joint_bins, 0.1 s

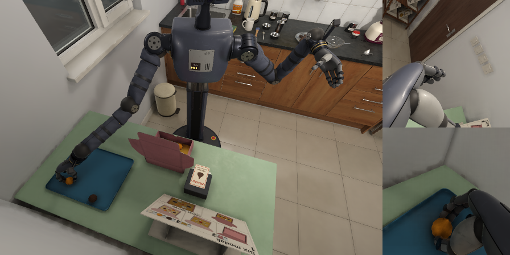R joints 43 23 36 35 -39 -42 67, 603 -673 29, 32 -9 -95, 7 -99 11, 32, tips 15 23 124, 24 69 125, 6 69 125, -10 40 64, -21 39 57. L joints -16 43 90 131 83 -91 92, 310 511 502, 85 -50 -18, -45 -86 25, 96, tips 15 12 123, 21 -106 124, 4 -106 125, -13 -107 122, -28 -104 102. Torso joints 832. Base. Camera 934 -46 970, -59 1 -81, -2 100 2

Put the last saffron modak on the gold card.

123 124 131 150 137 115 114 44 128 128 128 128 128 128 128 128 128 128 128 128 128 128 128 128 128 128 128 128 128 128 255 128 128 128 128 128 128 128 128 128 128 128 128 128 128 128 128 128 128 128
